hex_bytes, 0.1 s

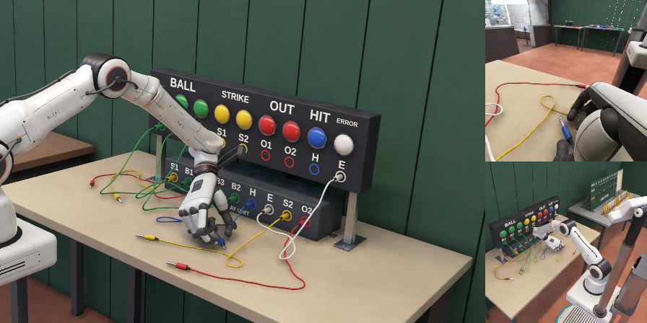R 1 746 1619, 45 86 -25, -48 -1 -88, 26, tips 24 33 155, 23 100 157, 9 62 105, -14 57 94, -30 55 84. Base. Camera 755, 2 30 95, 100 -7 0

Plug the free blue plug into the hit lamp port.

7EA802831800800800CE8800800800800800800800800800800800800800800800800800800
